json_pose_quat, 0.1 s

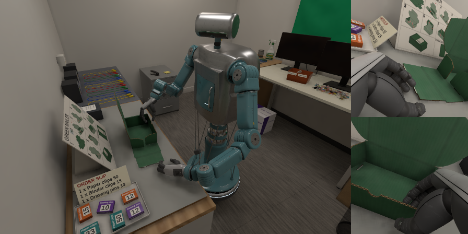R 491 -52 866, 3 39 -92, 99 -16 -4, 28, tips 15 26 124, 21 69 126, 4 68 125. L 511 293 836, -4 -91 -40, -100 5 0, 33, tips 15 -23 124, 21 -71 126, 4 -71 125. Base. Camera 719 895 1493, -33 -78 -54, -92 40 -1
{"right": {"position": [0.491, -0.052, 0.866], "rotation": [0.144, -0.748, -0.633, -0.140], "gripper": 0.028, "thumb": [0.015, 0.026, 0.124], "index": [0.021, 0.069, 0.126], "middle": [0.004, 0.068, 0.125]}, "left": {"position": [0.511, 0.293, 0.836], "rotation": [0.396, 0.578, -0.606, 0.377], "gripper": 0.033, "thumb": [0.015, -0.023, 0.124], "index": [0.021, -0.071, 0.126], "middle": [0.004, -0.071, 0.125]}, "base": [0.000, 0.000, 0.000]}

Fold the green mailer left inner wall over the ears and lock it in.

{"right": {"position": [0.491, -0.052, 0.864], "index": [0.021, 0.068, 0.126], "middle": [0.004, 0.069, 0.125]}, "left": {"thumb": [0.015, -0.022, 0.124], "index": [0.021, -0.071, 0.125], "middle": [0.004, -0.070, 0.125]}}
